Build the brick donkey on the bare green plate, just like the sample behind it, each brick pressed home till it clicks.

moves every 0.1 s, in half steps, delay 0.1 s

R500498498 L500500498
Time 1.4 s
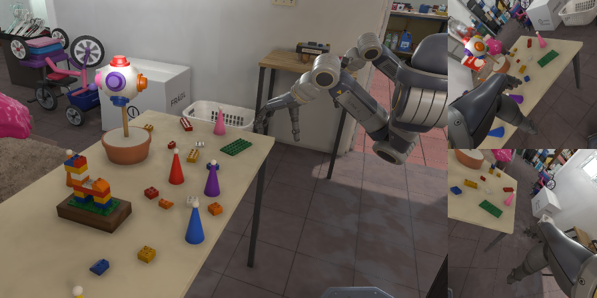C529 R594608548500600500425500566096t515488623i521606624m504606625r487607622l472604602e677597554 L548609484500600500575500434096t515512623i521394624m504394625r487393622l472396602e624605464

L500498498
L498494498502500502500
L494490501503500504500
L491482504505500505500e486504502
L485474507506500509500e480506502
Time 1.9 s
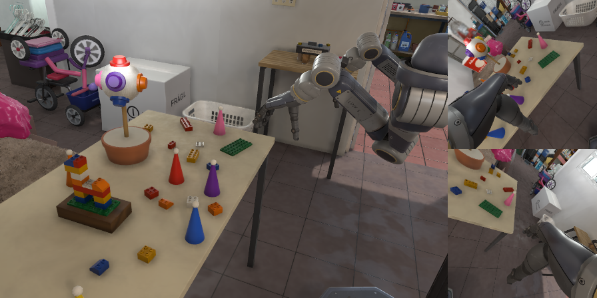C529 R594608548500600500425500566096t515488623i521606624m504606625r487607622l472604602e677597554 L547608484498600501575502434096t515512623i521394624m504394625r487393622l472396602e623605465

L481468507508498511500e476506502
L479462510508500513500e472506503
L477456510509500515500e468506504
L476452512511500516500e464506502
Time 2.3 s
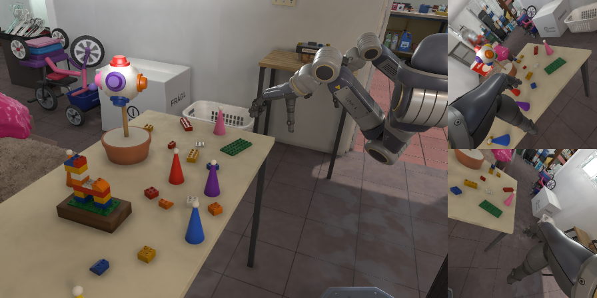C529 R594608548500600500425500566096t515488623i521606624m504606625r487607622l472604602e677597554 L542600487489599507574512434096t515512623i521394624m504394625r487393622l472396602e617607466

L476448514511502518500e459508499
L478442512512502520500e455508498
L480440512510502521500e453510496
L482440513510502523500e448510493
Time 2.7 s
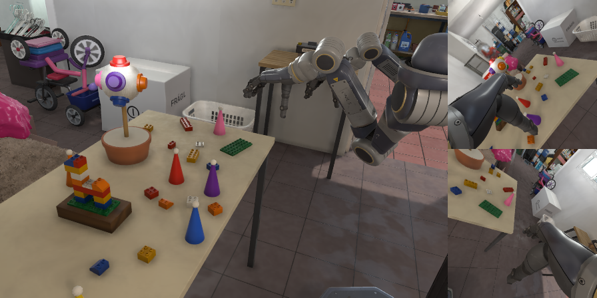C529 R593608548500600500425500566096t515488623i521606624m504606625r487607622l472604602e677597554 L536588491475596515571528435096t515512623i521394624m504394625r487393622l472396602e607608466

L484440515508504523500e445510489
L491442516506506523500e445510487
L495446515506508523500e444510482
L499452516504508524500e443512478
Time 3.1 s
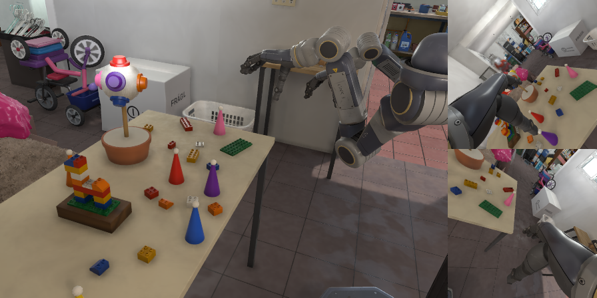C529 R593608548500600500425500566096t515488623i521606624m504606625r487607622l472604602e677597554 L532573496458588522560545434096t515512623i521394624m504394625r487393622l472396602e595610463

L505458517500510524500e442510474
L509468519498510523500e442510470
L512478520497512519500e443508465
L516488520495512517500e447508463
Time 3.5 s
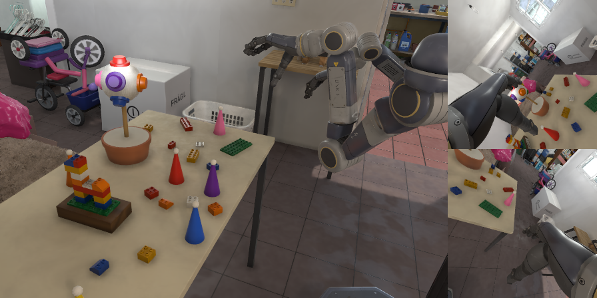C529 R594608548500600500425500566096t515488623i521606624m504606625r487607622l472604602e677597554 L534565501445580524547553430096t515512623i521394624m504394625r487393622l472396602e582612457

L518498519493512516500e450506458
L520506519494514511500e448504459
L524508520499514504500e446496459
L526506520503512495500e438488458
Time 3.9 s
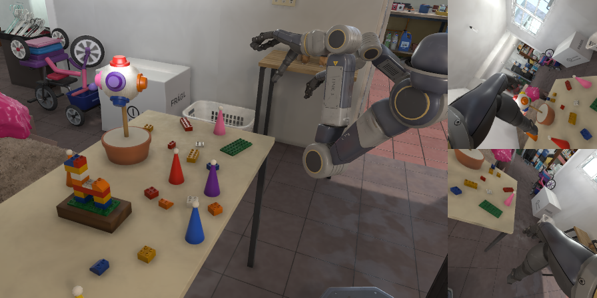C529 R594608548500600500425500566096t515488623i521606624m504606625r487607622l472604602e677597554 L537566505441576526536554424096t515512623i521394624m504394625r487393622l472396602e570613448

L527508515508510486500e433478455
L526518508506508479500e432476451
L522528500502506475500e436474447
L517542493497502474500e443474443
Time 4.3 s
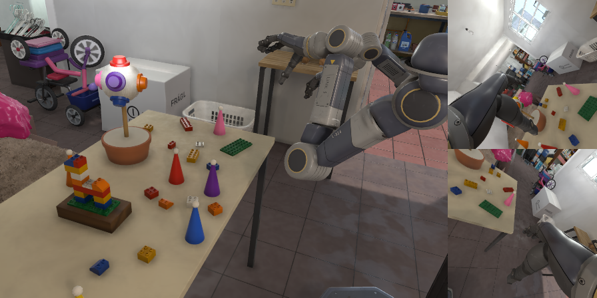C529 R593608548500600500425500566096t515488623i521606624m504606625r487607622l472604602e677597554 L543569508452581532537552423096t515512623i521394624m504394625r487393622l472396602e556607437

L514552485493498473500e448474438
L510558478491494473500e454474437
L507562470489492473500e462474438
L504566463487488472500e471476438
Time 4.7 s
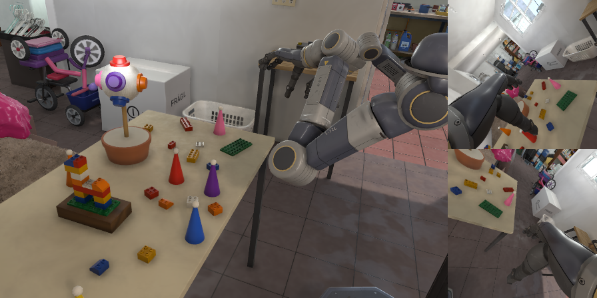C529 R593608548500600500425500566096t515488623i521606624m504606625r487607622l472604602e677597554 L546582505468591526548539422096t515512623i521394624m504394625r487393622l472396602e546602423

L501564459485486472500e475476441
R502500498 L500562457484486477500e480476445
L502558455484484478500e485478450
L502550457486484480500e490480455
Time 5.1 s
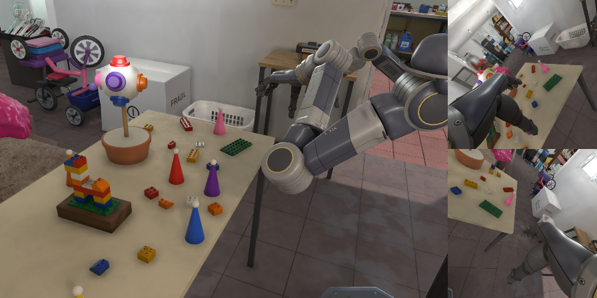C529 R593608548500600500425500566096t515488623i521606624m504606625r487607622l472604602e677597554 L547597495484598512563520424096t515512623i521394624m504394625r487393622l472396602e541597411

L501544461489484482500e493484461
L502536465489486484500e494486468
L503528469490490488500e495488474
L502520477492492491500e497492482
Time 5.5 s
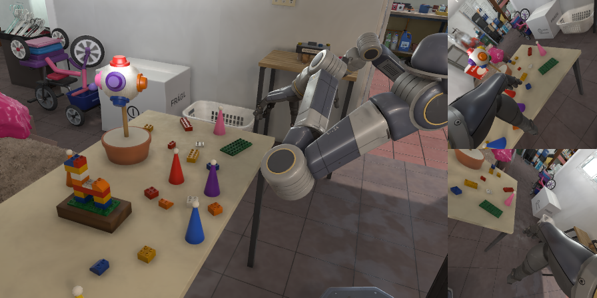C529 R593608548500600500425500566096t515488623i521606624m504606625r487607622l472604602e677597554 L547607486497600503572504431096t515512623i521394624m504394625r487393622l472396602e540594403

L501512486e498496488
L503504491498498498500e499498494
Le498498500
L502500500
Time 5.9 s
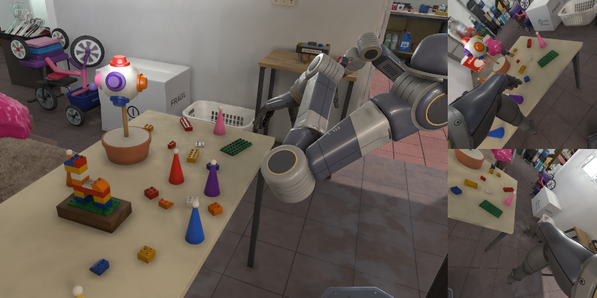C529 R593608548500600500425500566096t515488623i521606624m504606625r487607622l472604602e677597554 L548609484500600500575499433096t515512623i521394624m504394625r487393622l472396602e540593401

hold
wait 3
L504498497
hold
hold
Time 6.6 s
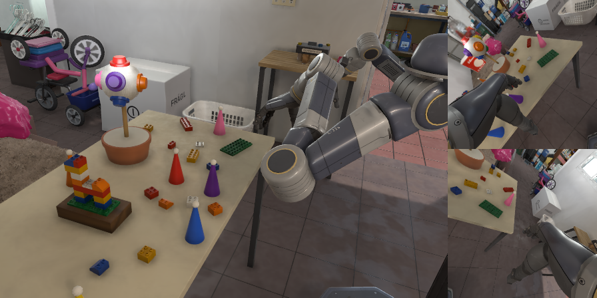C529 R593608548500600500425500566096t515488623i521606624m504606625r487607622l472604602e677597554 L548609484500600499575499433096t515512623i521394624m504394625r487393622l472396602e540593402

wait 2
Ri501500500r500492501l500499501
Ri502500500m501500500r500462496l502480507
Rm502500500r502437471l505448498
Rm502500500r502445450l507437472
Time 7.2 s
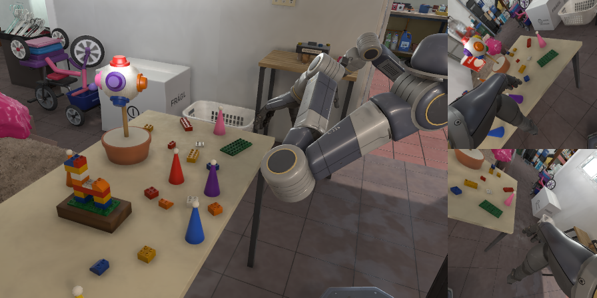C529 R593608548500600500425500566096t515488623i523605624m505606625r487568617l474582609e677597554 L548609484500600499575499433096t515512623i521394624m504394625r487393622l472396602e540593402

Ri501500500r502471450l505457452
Rr501494471l503484462
Rl500499483
Rr501501497l500501495
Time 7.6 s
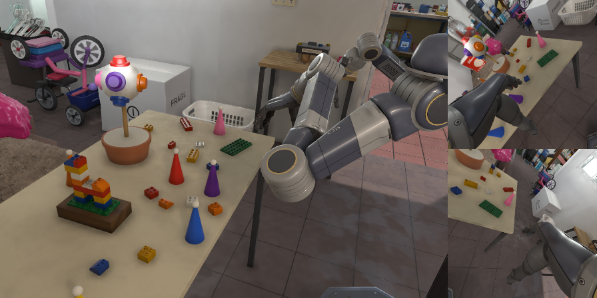C529 R593608548500600500425500566096t515488623i524605624m506606625r490540567l479538563e677597554 L548609484500600499575499433096t515512623i521394624m504394625r487393622l472396602e540593402

Rl500501497 B500499501
Rl500501497 B500496504
Rl501500498 B499492508
B498488513
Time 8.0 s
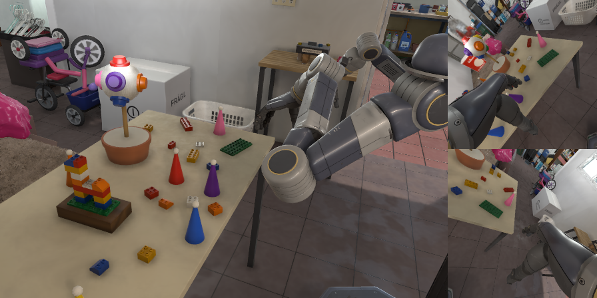C529 R593608548500600500424500565096t515488623i524605624m506606625r491541566l478539560e676597555 L548609483500600499575499434096t515512623i521394624m504394625r487393622l472396602e542593401

B498485517
B498481521
L502498500 B498476526
B497472530
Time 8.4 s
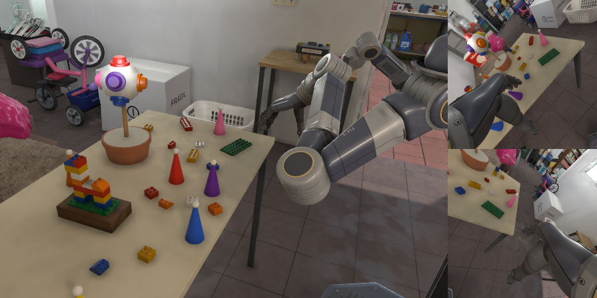C529 R592608550500600500420500560096t515488623i524605624m506606625r491541566l479539559e675597562 L552609482500600500580499439096t515512623i521394624m504394625r487393622l472396602e551593400

B497469534
B497466537
B497462541
B496458545
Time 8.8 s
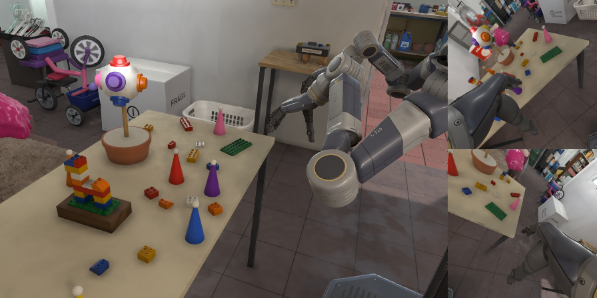C529 R591608553500600500413500549096t515488623i524605624m506606625r491541566l479539559e672597575 L560609481500600500587499450096t515512623i521394624m504394625r487393622l472396602e567593399

B496455549
B496452552
B496449555
B496447558
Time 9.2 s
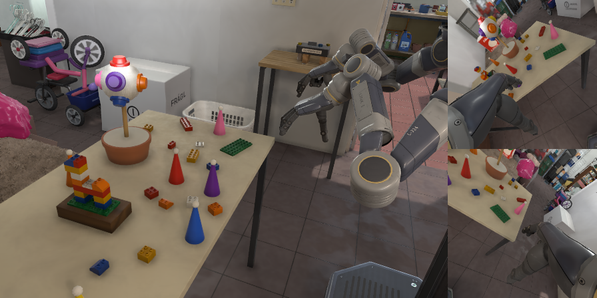C529 R589608557500600500406500534096t515488623i524605624m506606625r491541566l479539559e665597591 L570609481500600500594499465096t515512623i521394624m504394625r487393622l472396602e589593401

B496444561
B496441564
B496439566
B496437568
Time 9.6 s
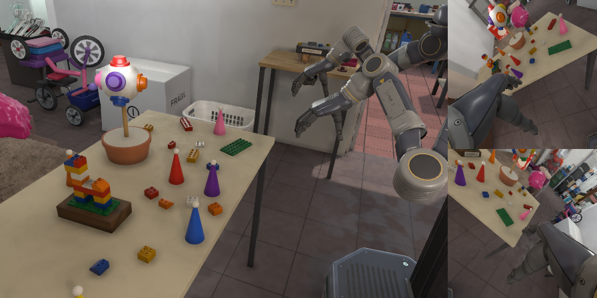C529 R585608561500600500401500515096t515488623i524605624m506606625r491541566l479539559e653597610 L581609483501600500599499485096t515512623i521394624m504394625r487393622l472396602e616593408

B495435571
B495433573
B496431574
B496430576
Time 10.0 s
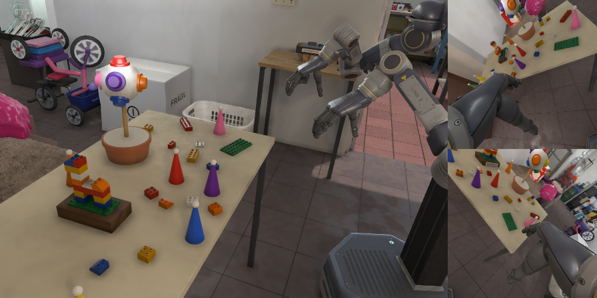C529 R580608565500600500400500495096t515488623i524605624m506606625r491541566l479539559e635597627 L592609487500600500600500505096t515512623i521394624m504394625r487393622l472396602e644593423

R500500502 B496429577
B496428578
B496427579
B496427579
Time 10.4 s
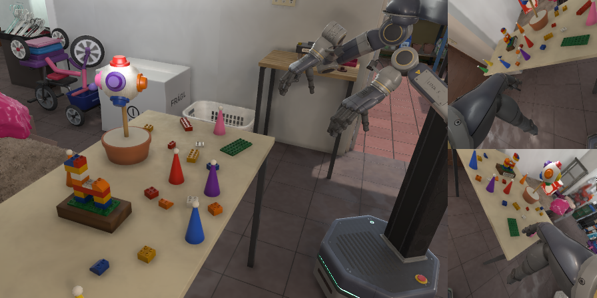C529 R573608568500600500405500468096t515488623i524605624m506606625r491541566l479539559e612597641 L606609496501600500595499532096t515512623i521394624m504394625r487393622l472396602e670593445

B496427579
B496427580
B496427580
B496427579
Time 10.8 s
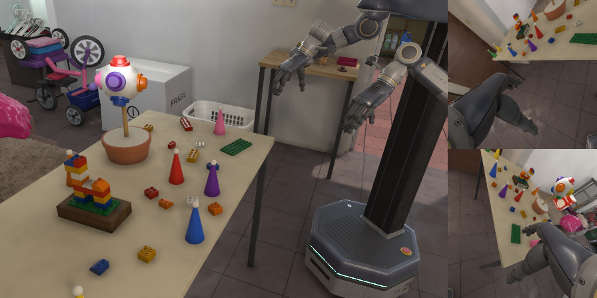C529 R567608568500600500414500448096t515488623i524605624m506606625r491541566l479539559e585597649 L614609505501600500586499551096t515512623i521394624m504394625r487393622l472396602e690593473

B496427578
B496428577
B496430576
B496432575
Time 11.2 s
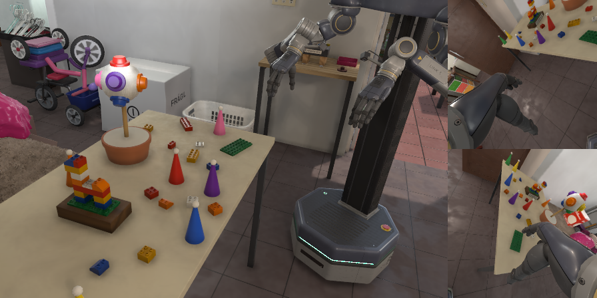C529 R558608568500600500431500427096t515488623i524605624m506606625r491541566l479539559e558597651 L621609520501600500569499572096t515512623i521394624m504394625r487393622l472396602e702593505

B496433573
B495434571
B495436569
B496438567
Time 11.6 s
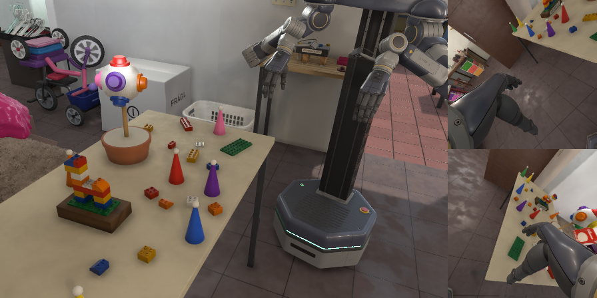C529 R553608566500600500449500414096t515488623i524605624m506606625r491541566l479539559e534597647 L624609532500600500552499586096t515512623i521394624m504394625r487393622l472396602e706593536

B496441564
B496443562
B496446559
B496449556
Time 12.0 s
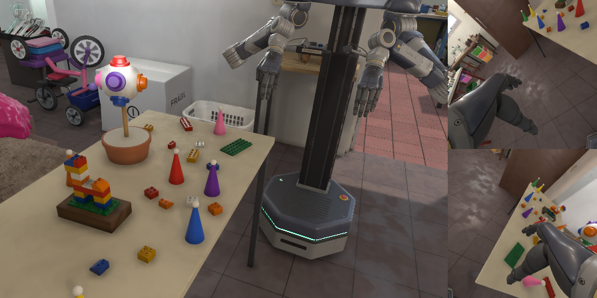C529 R548608563500600500464500407096t515488623i524605624m506606625r491541566l479539559e514597638 L625609542500600500537499593096t515512623i521394624m504394625r487393622l472396602e704593563

B496452553
B496454550
B497457546
B497461542
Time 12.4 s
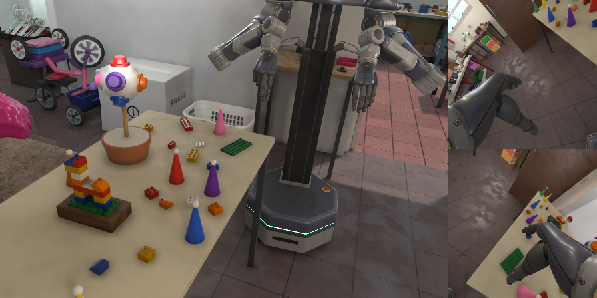C529 R545608560500600500479500402096t515488623i524605624m506606625r491541566l479539559e499597629 L624609551500600500522499598096t515512623i521394624m504394625r487393622l472396602e699593584

B497465538
B496468534
B497472531
B497476527
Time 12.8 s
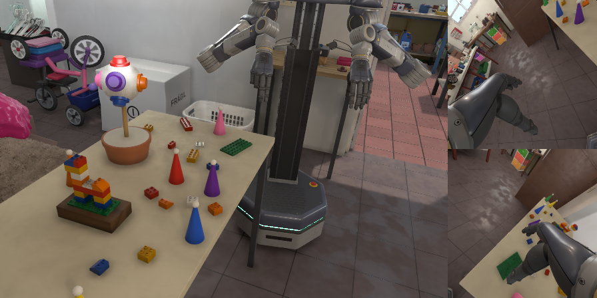C529 R543608557500600500489500401096t515488623i524605624m506606625r491541566l479539559e490597621 L622609557500600501511499599096t515512623i521394624m504394625r487393622l472396602e693593599

B498480522
B498483518
B499487514
B499491510
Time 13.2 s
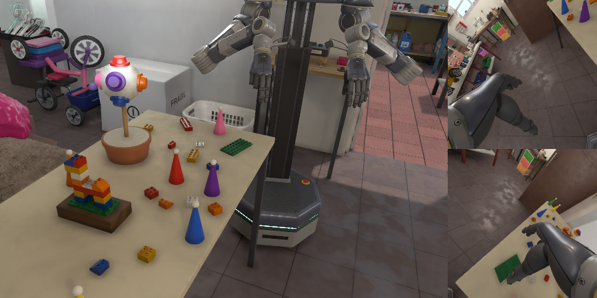C529 R542608556500600500496500400096t515488623i524605624m506606625r491541566l479539559e485597617 L620609561500600501505499600096t515512623i521394624m504394625r487393622l472396602e690593606

B499496505
hold
hold
hold
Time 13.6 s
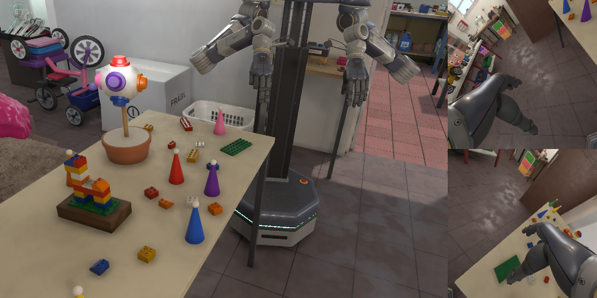C529 R542608556500600500496500400096t515488623i524605624m506606625r491541566l479539559e485597616 L621609561500600501504499600096t515512623i521394624m504394625r487393622l472396602e689593607

hold
hold
R491504496500498500500t500503501i500494501m500497500
R483512485500494500500t500511501i500485501m500488500
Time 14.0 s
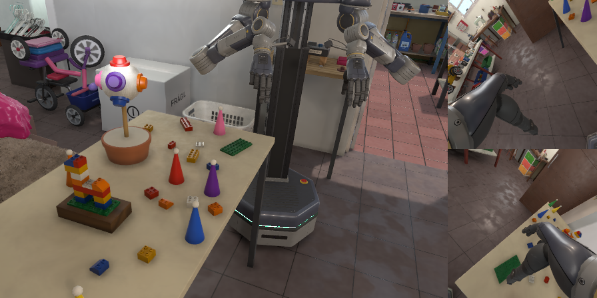C529 R541608555500600500497500400096t515488623i524604625m506606625r491541566l479539559e484597617 L621609561500600501504499600096t515512623i521394624m504394625r487393622l472396602e689593607

R471522473500486500500t500512501i500486501
R461532464500480500500t500512500i500489500m500488500
R449540452498474500500t500511500i500490500m500488500
R441544445498470498500t500511500i500496500m500488500
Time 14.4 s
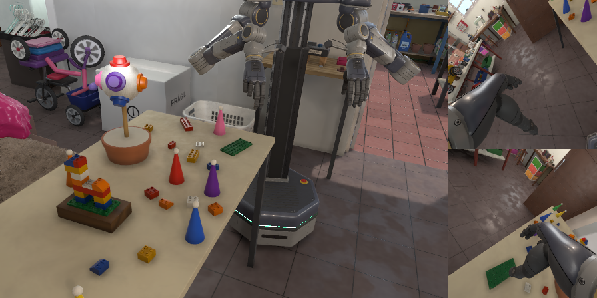C529 R533615547500600500512501401071t515503624i524587626m506591625r491541566l479539559e482599624 L621609561500600501504499600096t515512623i521394624m504394625r487393622l472396602e689593607

R439546442500470498500t500507500i500496500m500495500
R439548442500470500500t500501500i500500499e489490504
R439548442498468500500t500506500i500495500m500498500r500500499l500500499e491486494
R439548442498468500500t500502500i500498500r499500500l499500500
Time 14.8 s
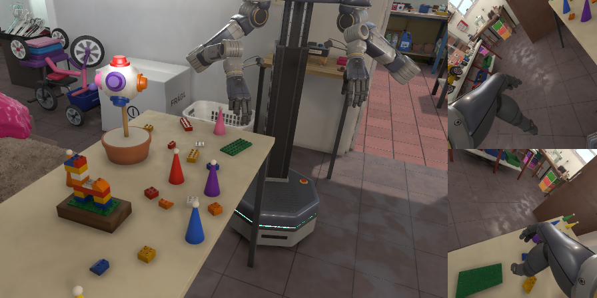C529 R518628532500600501538501407057t515511624i524582625m506584625r491541566l479539559e479598625 L621609561500600501504499600096t515512623i521394624m504394625r487393622l472396602e689593607

R439548442498468500500t500507499i500497500m500496499r499500499l500500499
R441548443498470500500t500499500i500501500m500499500r500500501l500500501
R446552449498470500500i500501500
R451552454498472500500
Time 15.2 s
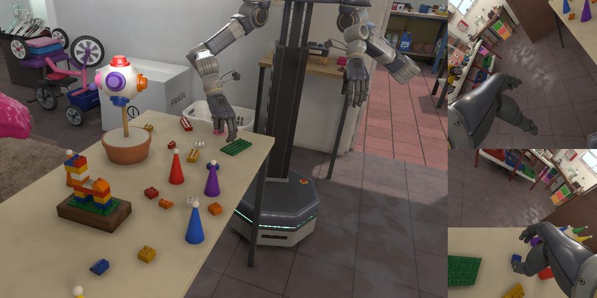C529 R506638521501600501556500417054t515513624i524582625m506582625r490540566l479539560e482594617 L621609561500600501504499600096t515512623i521394624m504394625r487393622l472396602e689593607

R463548466498478500500
R474542478498484502500
R486534490498490502500r500500499
R496526499
